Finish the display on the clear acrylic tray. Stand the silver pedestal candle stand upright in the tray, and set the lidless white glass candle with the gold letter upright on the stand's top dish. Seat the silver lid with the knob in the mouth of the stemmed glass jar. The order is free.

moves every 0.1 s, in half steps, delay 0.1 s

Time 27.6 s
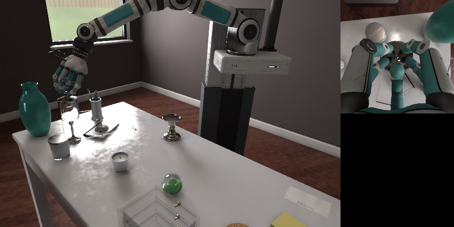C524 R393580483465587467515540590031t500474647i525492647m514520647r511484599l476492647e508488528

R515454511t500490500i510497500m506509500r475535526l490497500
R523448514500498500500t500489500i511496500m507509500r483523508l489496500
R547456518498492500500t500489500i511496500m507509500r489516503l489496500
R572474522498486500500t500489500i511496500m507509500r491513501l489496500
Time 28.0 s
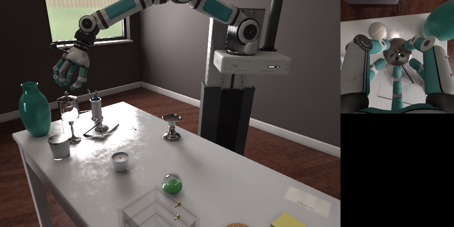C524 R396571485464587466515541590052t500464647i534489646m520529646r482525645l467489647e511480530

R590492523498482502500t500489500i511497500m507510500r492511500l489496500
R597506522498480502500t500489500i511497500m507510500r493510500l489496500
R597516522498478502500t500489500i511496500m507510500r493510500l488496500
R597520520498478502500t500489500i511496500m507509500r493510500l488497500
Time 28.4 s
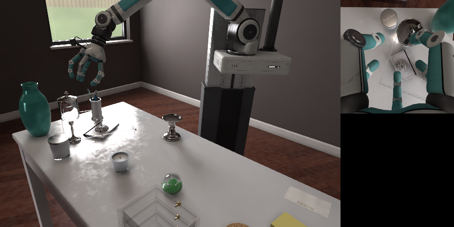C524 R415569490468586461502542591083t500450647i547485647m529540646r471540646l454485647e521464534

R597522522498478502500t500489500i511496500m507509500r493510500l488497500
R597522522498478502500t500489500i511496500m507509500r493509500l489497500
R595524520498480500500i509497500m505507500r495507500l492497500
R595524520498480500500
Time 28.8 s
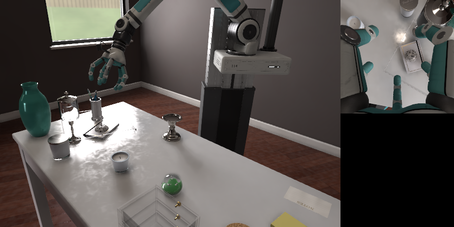C524 R436574494473585454486544589111t500436647i560480647m537551647r463551647l439481647e530455538

R595526522498478502500
R595526522498478502500i501500500r499501500
R595528520498480500500
R595530520498480500500
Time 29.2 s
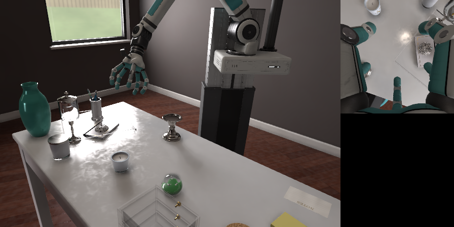C524 R457580499479584449472545585120t500432647i565479647m540555647r460555647l435479647e535450541

R593532519498478500500
R593532519496478502500
R593534519496480502500
R591534519498480500500
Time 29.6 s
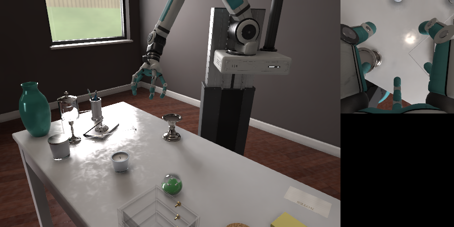C524 R478587503487582445459546578120t500432647i565479647m540555647r460555647l435479647e538448544

R583534517498482500500
R573530516498484500500
R561526513498486500500
R547520510498490500500
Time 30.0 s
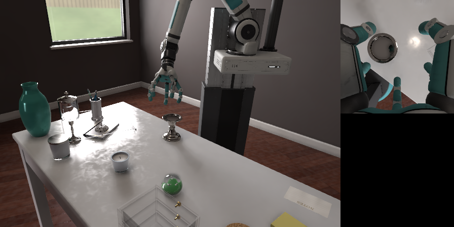C524 R496595508494581442448547571120t500432647i565479647m540555647r460555647l435479647e537449546

R534514507500494500500
R524510504500494500500
hold
R504500500
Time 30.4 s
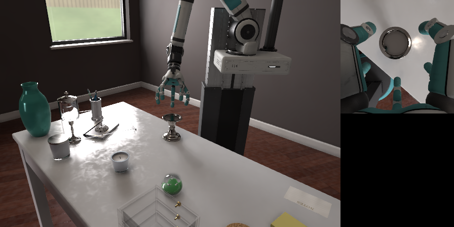C524 R504598509497580441444548567120t500432647i565479647m540555647r460555647l435479647e535450548

hold
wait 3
R500500498
R500502498
hold
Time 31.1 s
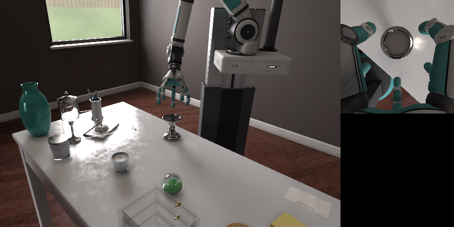C524 R505599509498580441443548567120t500432647i565479647m540555647r460555647l435479647e535450548

hold
R500498500
R500500498
R501512490
R502528480
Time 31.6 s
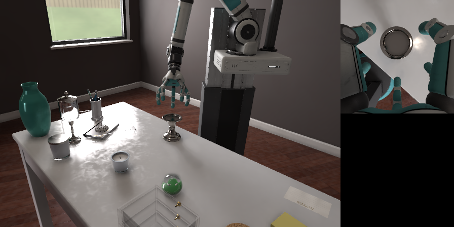C524 R504599509498580441443548567120t500432647i565479647m540555647r460555647l435479647e534451548

R500542470
R499552464
R499556460
R499556460
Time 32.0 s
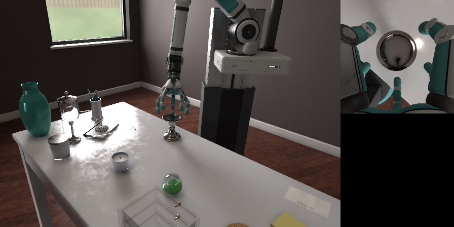C524 R504610502498580441444548567120t500432647i565479647m540555647r460555647l435479647e526458543

R501548464
R500538472
R501524482
R501514490
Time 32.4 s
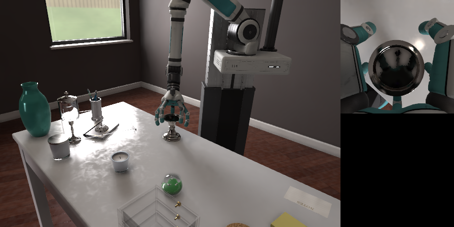C524 R504620495498580441444548567120t500432647i565479647m540555647r460555647l435479647e518468535

hold
R502500500
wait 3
Rt500513500i489504500m494491500r507491500l510503500
Rt500525500i484505500m491488501r509488500l515505500
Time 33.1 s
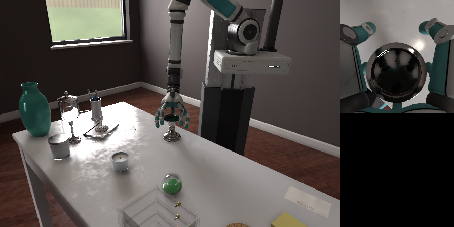C524 R504621494498580441443548567120t500432647i565479647m540555647r460555647l435479647e517470534

Ri484505500m496494503r508489500l508503503
Ri487504500m496495503l506502503
Ri488504500m496495503l506502503
Ri490503500m494492502l509503502
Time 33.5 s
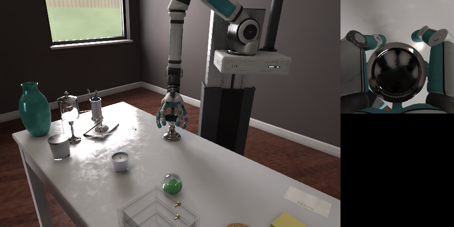C524 R504621494498580441443548567088t500456647i548484647m534546649r468544647l446482649e517470534

Rm494491501l511503501
Rm493490500l512504500
Rm493490499l512504499
Rm492490499l512504499
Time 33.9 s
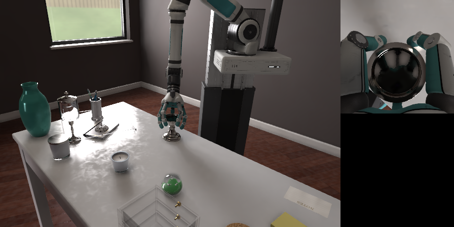C524 R504621494498580441443548567079t500456647i539487647m527537651r469543647l457486651e517470534

Rm493490499l512504499
Rt500502499m493491498l511504498
Rm493490498l512504498
Rt500503499m493490497l511504497
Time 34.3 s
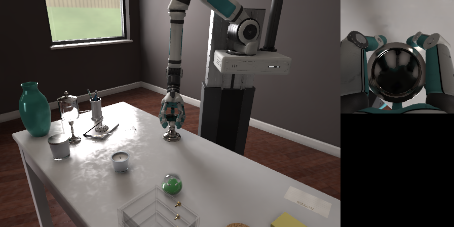C524 R504621494498580441443548567069t500457647i539487647m518525650r469543647l471491650e517470534

Rt500502499
Rl510503497
Rt500500501m496495498l511503496
Rt500499501m495494497l512502495
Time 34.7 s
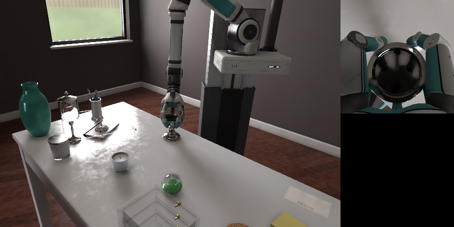C524 R504621494498580441443548567061t500458646i539487647m512517647r469543647l480494648e517470534

R500488500t500499501m493492497l510502495
R502476500m493492497l508502496
R502464500m493493496l506503496
R502458500
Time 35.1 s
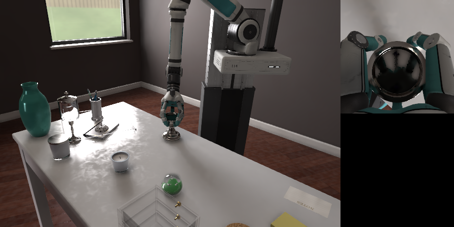C524 R504619494498580441443548567060t500456647i539487647m511514647r469543647l485493646e519468534

R502460500
R502468500
R502482500
hold
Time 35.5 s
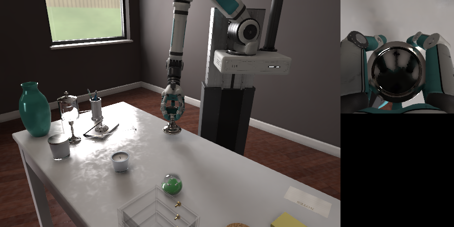C524 R504611494498580441443548567060t500456647i539487647m510513646r468543647l484493646e524461535

hold
R490486501500504500500
R480472500500508500500
R468462499502510500500
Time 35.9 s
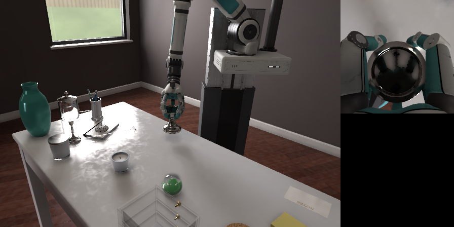C524 R503610494497580441444548568060t500456647i539487647m510513646r468543647l484493646e525460536

R458456501502512500500
R446446502500518500500
R436438501500522500500
R430434500500522500500
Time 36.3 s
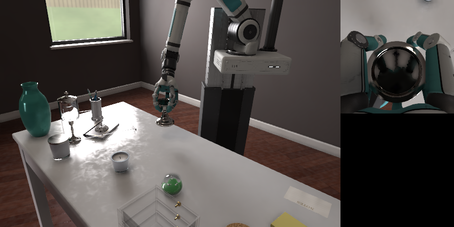C524 R493600494491581442452548573060t500456647i539487647m510513646r468543647l484493646e532454538

R426432500500524500500
R424434502500526500500
R419436504500526500500
R415442507500528500500
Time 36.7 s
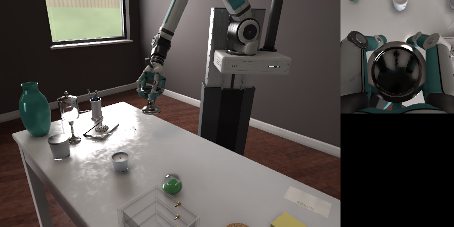C524 R476586494481581444466548581060t500456647i539487647m510513646r468543647l484493646e539448540

R415450511500528502500
R413458515502530502500
R408464517502532500500
R406472521500532500500
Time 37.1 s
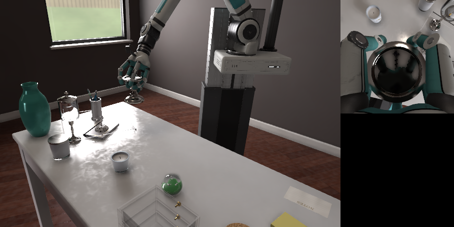C524 R456575496469581450485548587060t500456647i539487647m510513646r468543647l484493646e541447540

R406482527500532502500
R405490531500532502500
R407498531500532500500
R407508529500532500500
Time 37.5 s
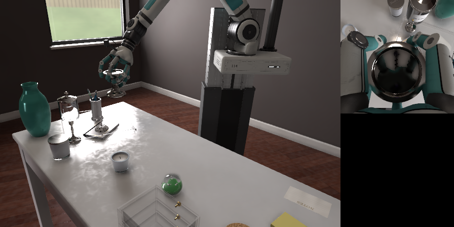C524 R437572501459581458503548588060t500456647i539487647m510513646r468543647l484493646e534451540

R410518527502532502500
R412532525502532502500
R416542521500530502500
R422554520500528502500
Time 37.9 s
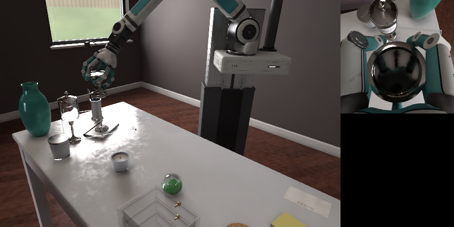C524 R415575507450581469525548584060t500456647i539487647m510513646r468543647l484493646e523461539

R430564517502524500500
R437574513502522500500
R441578509500522502500
R447576508500520502500
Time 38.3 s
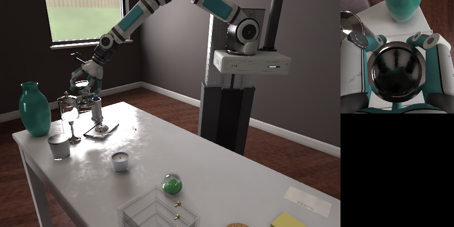C524 R396591512445581481543547577060t500456647i539487647m510513646r468543647l484493646e511478537

R453572508500516502500
R465566507500512502500
R480558504502508500500
R494544502
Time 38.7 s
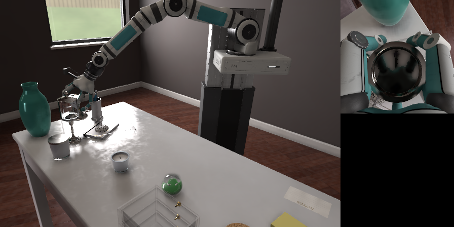C524 R385607514442581488552548571060t500456647i539487647m510513646r468543647l484493646e503497535

R502534500
R504526500500500502500
R504522500
R502518500
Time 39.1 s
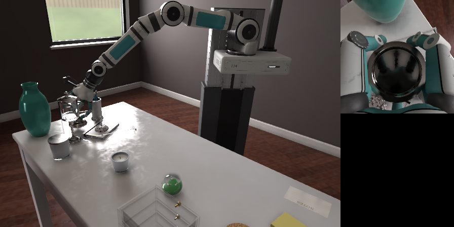C524 R383616514442581489553548570060t500456647i539487647m510513646r468543647l484493646e501505535

R502514500
R502508500
R504506500
hold
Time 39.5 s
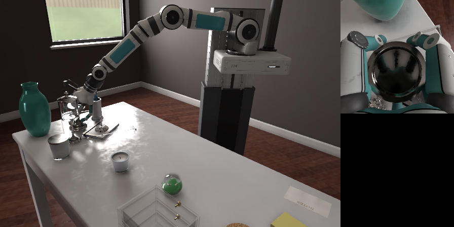C524 R383620514442581489553548570060t500456647i539487647m510513646r468543647l484493646e501508535

hold
hold
Rt500489500i508498500m504506500r492511500l493498500
R502500500t500484499
Rm504506500
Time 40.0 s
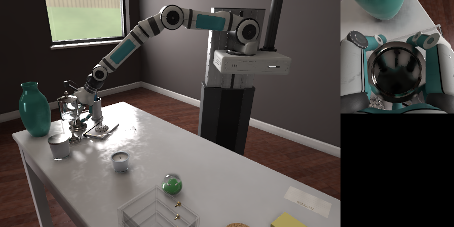C524 R384620514442580489553548570060t500455647i539487647m510513646r468543647l484493646e501509535

R500498500t500500499m504506499l493498499
Rt500507500m505507500r499502500l491498501
Rt500508501m506509502l489498502
Rm507510503l487497503
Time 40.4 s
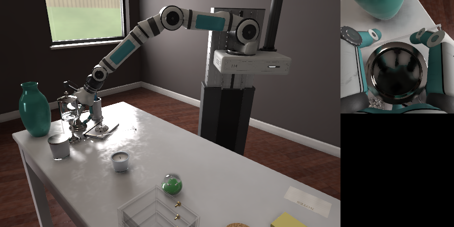C524 R383621514442581489553548570082t500446646i546485647m515521645r461554647l475490645e501509535

Rt500503500m507510502l488497502
Rm507509501l489497501
Rm507509500l489497500
Rm507509500l489497500
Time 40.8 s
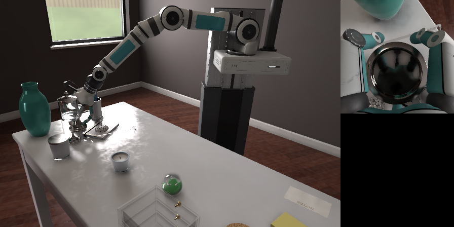C524 R383621514442581489553548570088t500451647i546485647m524532648r461554647l460487648e501509535

Rm507510500l489497500
Rm507510499l489496499
Rm506509499l491497499
hold
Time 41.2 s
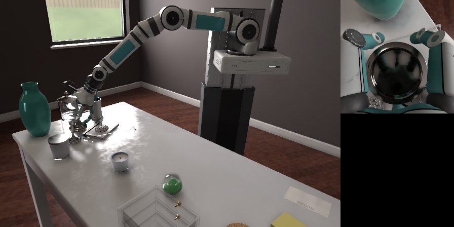C524 R383621514442581489553548570097t500451647i546485647m532543648r461554647l448483648e501509535

R504496500
hold
hold
hold
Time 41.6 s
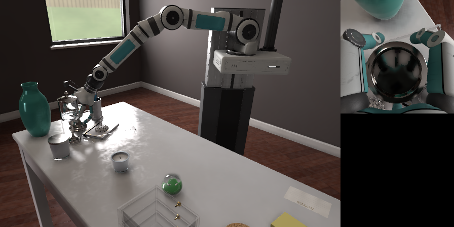C524 R384621514442581489553548570102t500451647i546485647m536549647r461554647l442481647e501509535

R508484501
R514468503
R524452504
R534444507
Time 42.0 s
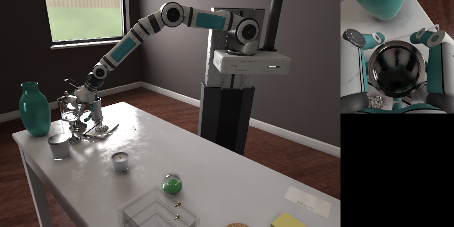C524 R385617514442580489553548570102t500451647i546485647m536549647r461554647l442481647e501504535

R544430506
R552420504
R551412494498498498500
R546410480496494498500
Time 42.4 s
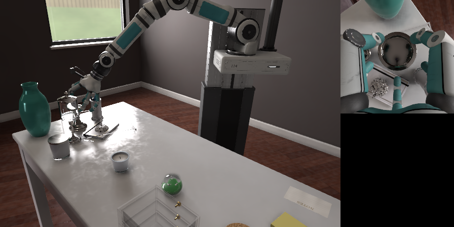C524 R394603515441580489552548570102t500451647i546485647m536549647r461554647l442481647e507486536

R548420458492490497500
R551438438490488495500
R556462424490486495500
R559482414490484495500
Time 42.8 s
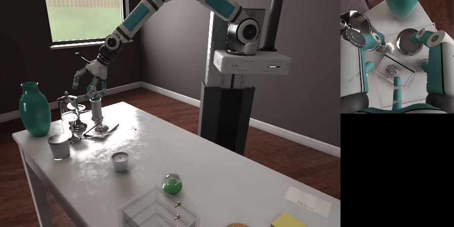C524 R405586506444581481549551571102t500451647i546485647m536549647r461554647l442481647e517470535

R559496412489484493500
R561504413489484493500
R561510415491482493500
R561514415491482491500
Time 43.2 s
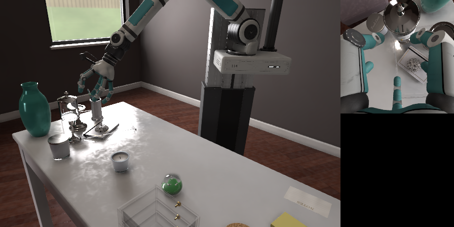C524 R418584487450581469543554573102t500451647i546485647m536549647r461554647l442481647e522465529

R563520417491484491500
R563526421491484491500
R566532425491484491500
R568538431493484491500
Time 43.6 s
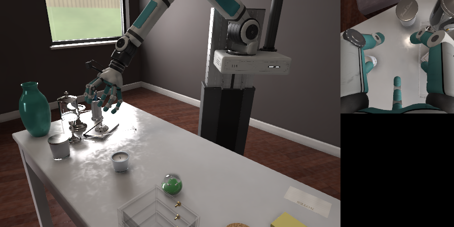C524 R432589468460581458537556574102t500451647i546485647m536549647r461554647l442481647e524466523

R567544435493486491500
R565550441493486491500
R560552451495486492500
R555550460496490494500
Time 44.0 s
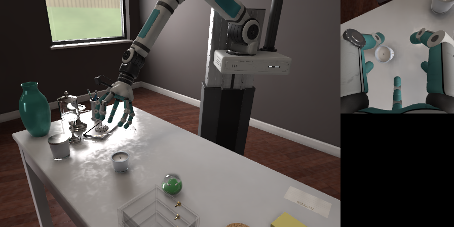C524 R447599453471581450532558575102t500451647i546485647m536549647r461554647l442481647e523470516

R547542470496492496500
R538534479496492496500
R527526488498496496500
R517516491500498498500
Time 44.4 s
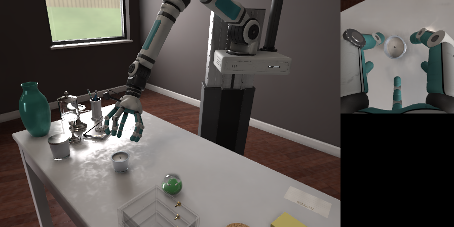C524 R457610445478581446529558576102t500451647i546485647m536549647r461554647l442481647e522476510

R510506497
hold
hold
hold
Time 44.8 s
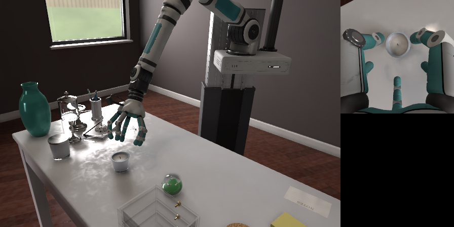C524 R460612444479582446529558576102t500451647i546485647m536549647r461554647l442481647e522477509

hold
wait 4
R498512496t500495500i505498500m496495500r508489500l507502500
R495530486
R492546475498500500500
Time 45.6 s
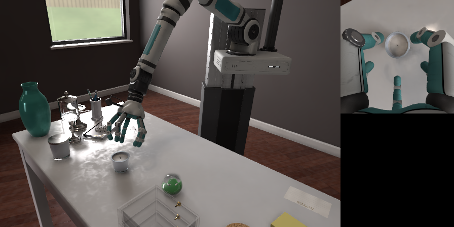C524 R459614443479582446529558576097t500449647i548484647m534547647r464549647l445482647e522478508

R490552471
R492548473m499499500
R494538477
R495524484
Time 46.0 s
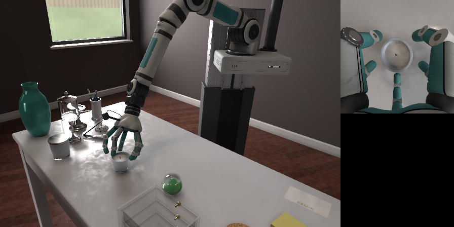C524 R457626437480581446529558576092t500446647i551483647m532544647r469544647l449483647e518489504

R497512492
hold
R500498500
hold
hold
